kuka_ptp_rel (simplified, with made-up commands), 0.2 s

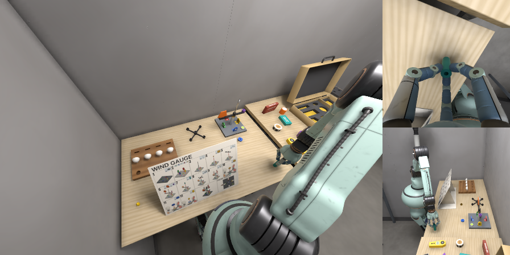R joints 61 41 114 12 23 117, 201 -398 60, -1 0 -100, -99 16 1, 16, tips 0 -16 146, 14 7 146, -13 8 146. Torso joints 305. Base. Camera 43 189 771, 60 -17 -78, -27 -96 0

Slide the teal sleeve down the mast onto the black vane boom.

PTP_REL {A1 -0.06, A2 -1.58, A3 0.41, A4 -0.54, A5 1.10, A6 0.65}
GRIP(1.4)
